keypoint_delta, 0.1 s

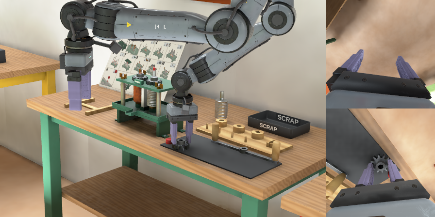R 74 638 1722, 0 100 0, -96 0 -26, 41. L -197 380 1296, 0 100 0, -9 0 -100, 94. Camera 673, 1 29 96, 100 -2 0

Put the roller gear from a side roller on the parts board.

R499496500501500500501500500 L500500500
